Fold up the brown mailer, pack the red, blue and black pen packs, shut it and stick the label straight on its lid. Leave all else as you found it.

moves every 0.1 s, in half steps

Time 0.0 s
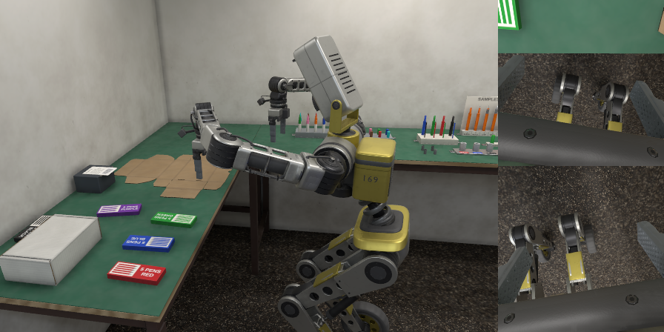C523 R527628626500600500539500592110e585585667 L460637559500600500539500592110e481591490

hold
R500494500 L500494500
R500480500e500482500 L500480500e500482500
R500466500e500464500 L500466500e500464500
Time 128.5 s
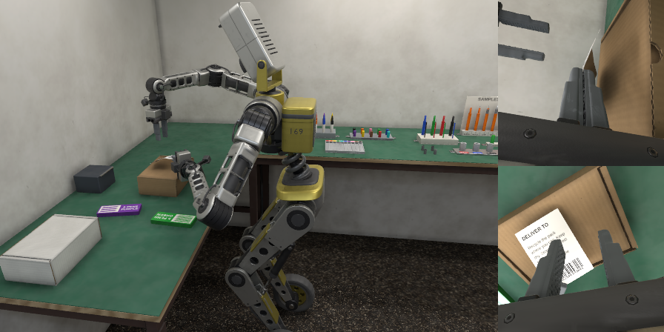C523 R406626625500600500542500591036e460570672 L421639603449502586500600497000e472638487

hold
hold
hold
R494518487500490500500 L503500499
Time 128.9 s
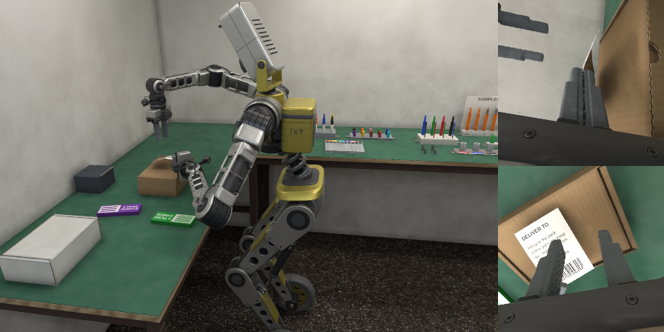C523 R405626625500600500541500591036e460570672 L421639603449503586500600496000e471637487

R490538472500478500500 L505492498
R489546468500474500500 L506494496
R491544468500474500500 L508500497
R490544470500478500500 L505514498501500498500
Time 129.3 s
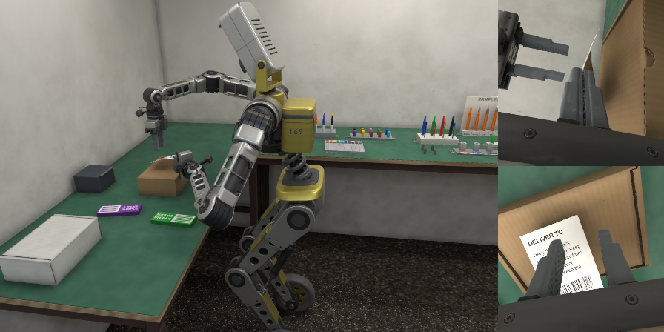C523 R403636618500600500523500597036e457576667 L423639602449502586501600498000e473637486

R492546471500484500500 L501526498500500496500
R493548474499490502500 L499532497498500495500
R494548476 L501532498496502494500
R497538480 L500524500495502496500
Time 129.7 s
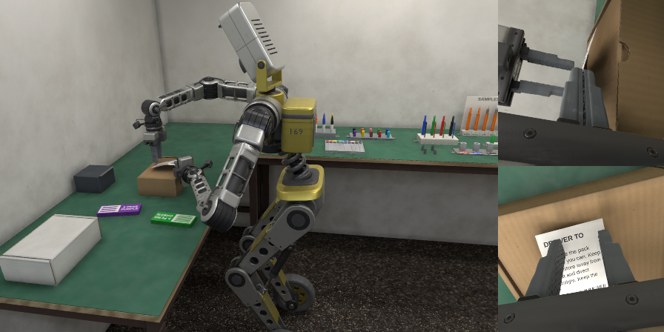C523 R402646612500600500517500599036e454581661 L423646602450506586505600496000e475639487

R499528487500500500500 L498518499497500497500
R499514493
hold
L500500500
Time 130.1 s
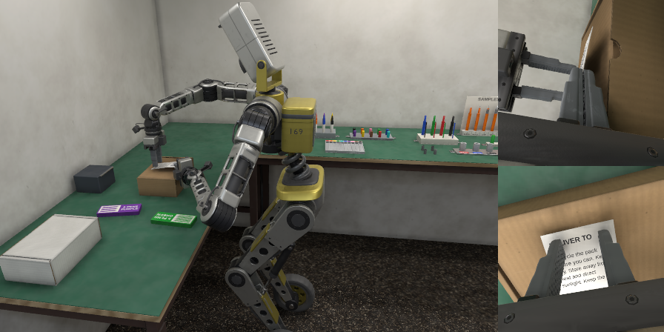C523 R401649611500600500516500599036e454584660 L423647602450507586506600495000e475639487

hold
R499502502
R501510503
R502520501
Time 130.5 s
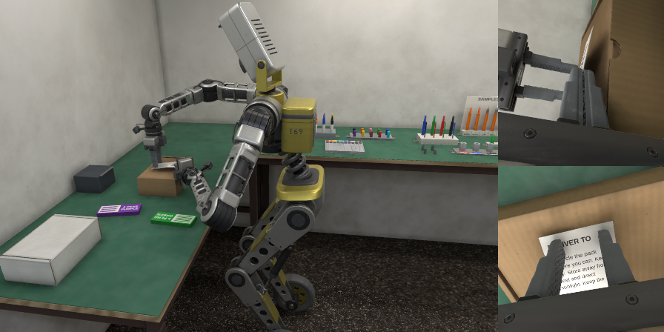C523 R401650611500600500517500599036e454584660 L423647602450507586506600495000e475639487

R502520501
R500514500
R500510500 L500496500
L498494499500500500513
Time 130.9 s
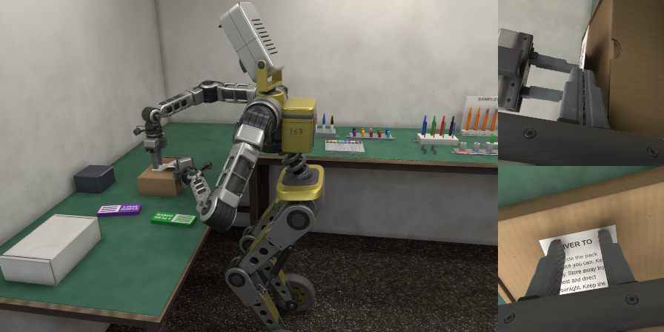C523 R402652611500600500516500599036e454585660 L422647602450507586506600495005e474639487

hold
hold
hold
L500500500
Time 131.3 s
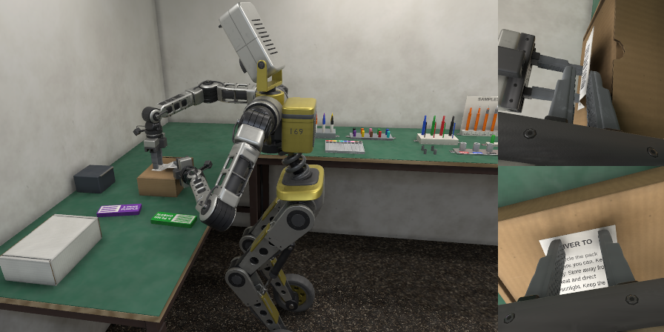C523 R402652611499600500517500599036e454585660 L422646602450507586506600495013e474638487

L508500497
L514500491
L513498477
L510498465
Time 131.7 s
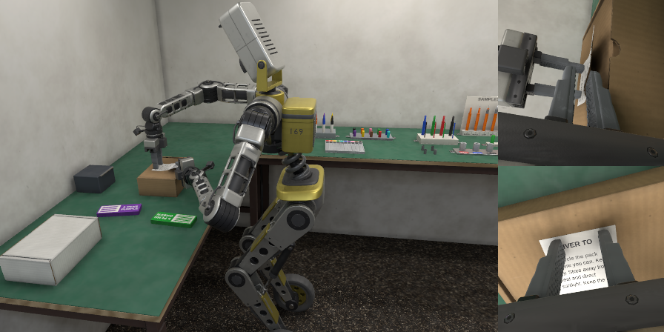C523 R402652611499600500517500599036e454585660 L425646598450508586506600495013e477638484

L503498456
L499496454
L498496471
hold
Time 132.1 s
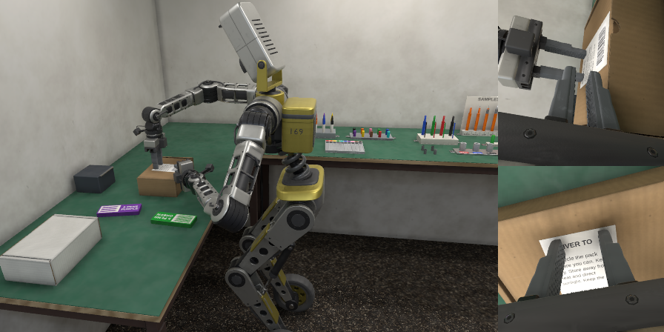C523 R402652611499600500517500599036e454585660 L425645591450508586506600495013e483634479

hold
hold
R499492502e502488501 L500468485
R504478501 L500436468
R533478494 L499428454500504500500
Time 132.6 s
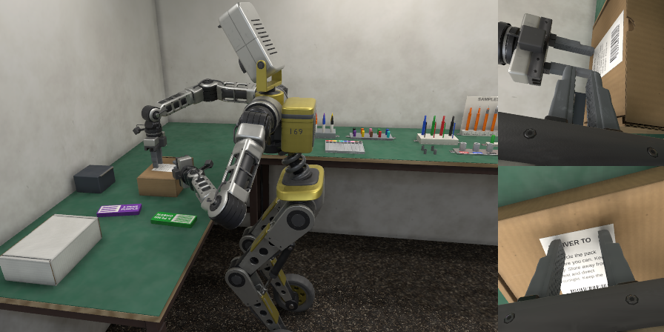C523 R402650611500600500516500599036e454583660 L425639587450508586506600495013e482628474

R559492491 L496434447500508500540
R548512493 L491446441500510500540
R519524497 L487456437500510500540
R504524500 L478468431500510500517
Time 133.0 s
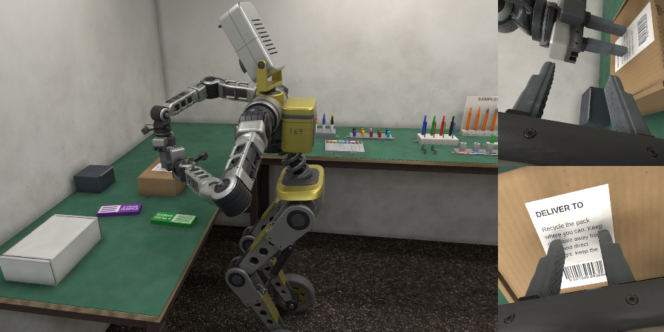C523 R411651610500600500517500599036e455582665 L423626575456508589506600494053e487613466

R500516500 L471476428502510501500e534476485
L471484437502508501500
R500508500 L477488454501506503500
R502492501 L484494474
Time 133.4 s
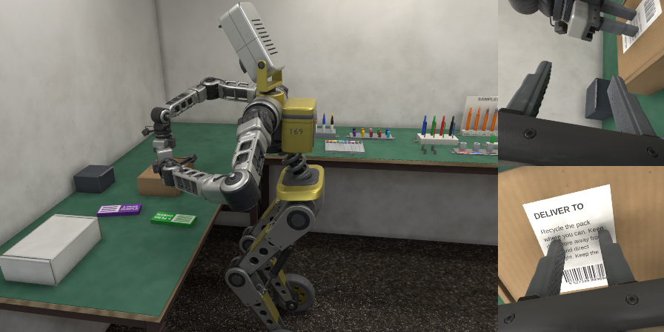C523 R411652610499600500517500599036e455583665 L418622562462508592506600494060e492609463

R509476499
R535476494 L500500500500500500500
R559490491
R548512493
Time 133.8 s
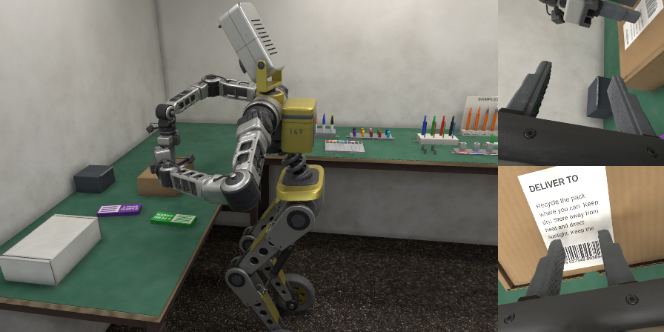C523 R418649609500600500516500599036e457580668 L417622561462508592505600494060e492609463

R520528497
R504528500
R502516501
R500510500
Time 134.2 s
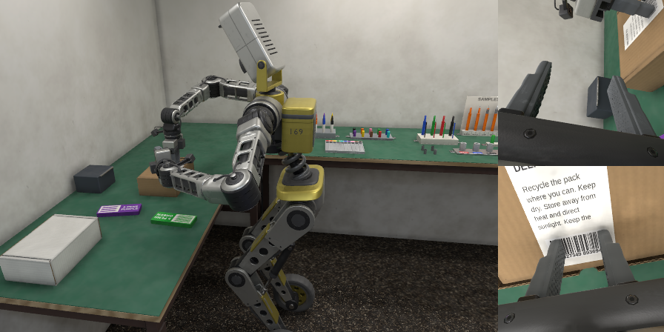C523 R420652608499600500517500599036e457581669 L417622561462508592505600494060e492609463

R500504500
R501468507
R503424520e515452521
R507412552e527448545
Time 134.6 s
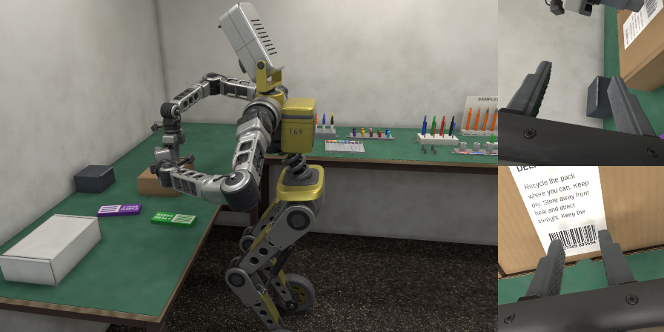C523 R421645610500600500517500599036e458577671 L417622561462508592505600494060e492609463

R512432582500500500534
R514448600
R515454603
R517456604
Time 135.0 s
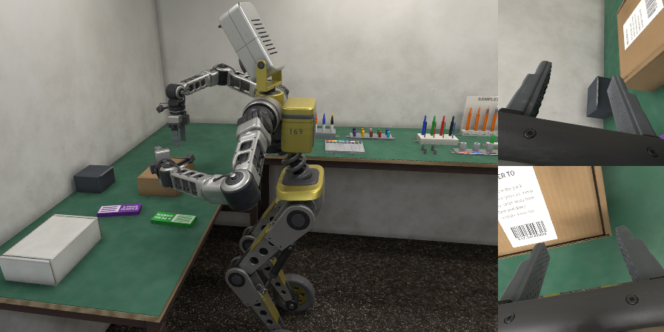C523 R424632630499600500517500599070e469571687 L417622561462508592505600494060e492609463

R515458603501500498500
R511466586
R508474561e539490533
R506486533
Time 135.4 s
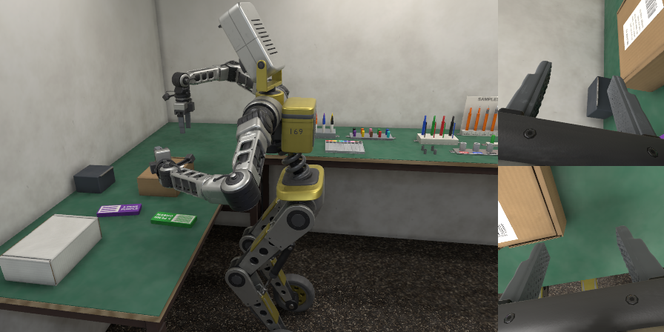C523 R427624649500600500517501599070e480569698 L417622561462508592505600494060e492609463

hold
hold
R498502499
hold
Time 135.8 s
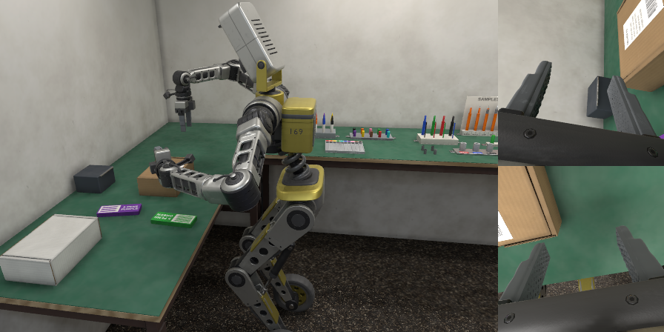C523 R428623650500600500517500599070e481569699 L417622561462508592505600494060e492609463

hold
hold
hold
hold
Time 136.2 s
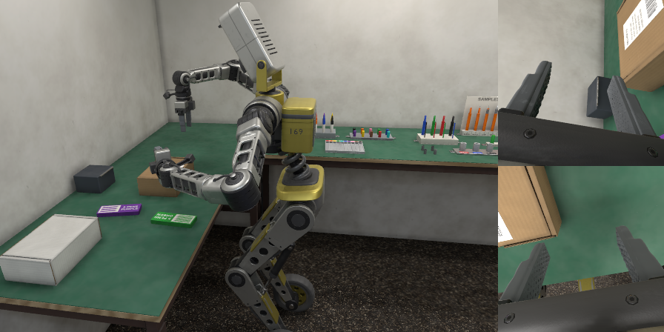C523 R427623650500600500517500599070e481569699 L417622561462508592505600494060e492609463

hold
hold
hold
hold
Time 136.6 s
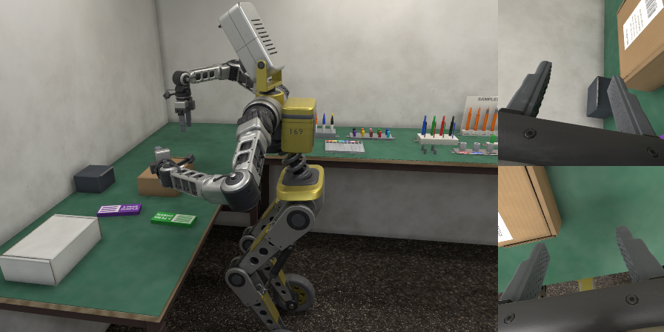C523 R427623650500600500517500599070e481569699 L417622561462508592505600494060e492609463

done
